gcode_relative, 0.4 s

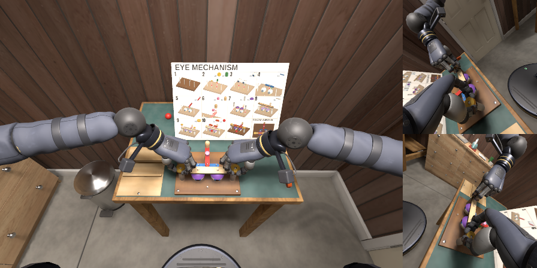R 381 -107 952, -1 1 -100, 18 98 0, 10, tips 21 36 122, 23 56 124, 5 66 125, -10 43 56, -22 42 51. L 384 69 954, -1 -1 -100, 9 100 -1, 17, tips 15 -30 123, 23 -59 124, 9 -66 126, -10 -43 56, -22 -42 51. Base. Head 0 52. Camera 120 1 1473, 62 0 -79, 0 -100 0

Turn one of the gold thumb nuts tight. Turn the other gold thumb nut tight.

T1 G91 G1 X-5.8 Y2.6 Z-1.5 A0.1 B0.4 C0.4 S0.0
T1 M100 (thumb) -1.9 -2.6 1.2
T1 M100 (index) 1.0 1.6 0.7
T2 G91 G1 X-3.9 Y-0.9 Z-1.0 A-0.2 B0.2 C0.0 S1.4
T2 M100 (thumb) -1.2 3.5 2.8
T2 M100 (index) 0.7 -4.4 3.0
T2 M100 (middle) -0.7 -1.3 1.0
